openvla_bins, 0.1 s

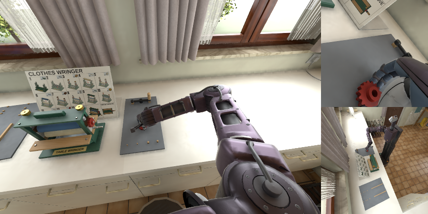R -101 107 653, 0 69 72, -48 -63 61, 35, tips 13 16 104, 20 64 105, 5 64 105, -8 34 54, -18 33 49. Base. Head -28 46. Camera 564, 0 -69 -72

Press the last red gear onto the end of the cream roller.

128 128 128 128 128 128 60 128 129 128 128 126 127 128 126 128 128 128 127 128 128 127 128 128 128 128 128
